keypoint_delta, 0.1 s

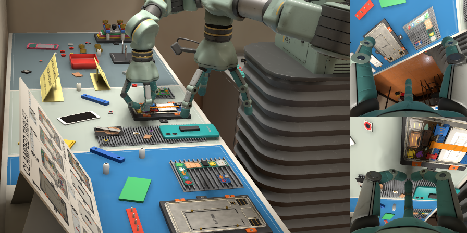R -58 652 1579, 4 100 -4, 99 -5 -16, 12, tips 0 -14 133, 12 7 132, -12 7 132. L 109 475 1203, 0 100 0, -22 0 97, 142, tips 0 82 147, 71 -41 147, -71 -41 147. Base. Camera 696, 2 39 92, 100 -6 0

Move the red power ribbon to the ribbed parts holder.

R519500523494500511500501496t500500500i500500500m500500500 L500500500 B500500500
